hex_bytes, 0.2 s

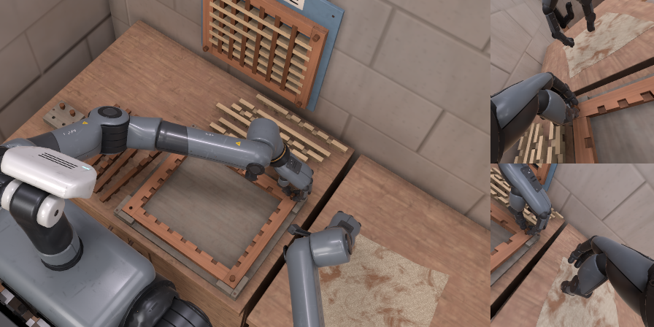R 295 1276 512, 0 100 0, 57 0 82, 40, tips 17 18 123, 26 75 125, 6 75 125, -13 40 66. L 212 1335 659, 0 100 0, -94 1 33, 2, tips 16 -39 123, 25 -60 124, 6 -55 124, -14 -43 56. Base. Camera 2264, 6 87 49, 100 -7 0

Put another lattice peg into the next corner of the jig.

80080080080080080094D8008008008008008008008008008008008008137FE842800800800FFF8007F17F280080080080080D7F3800800800800800800
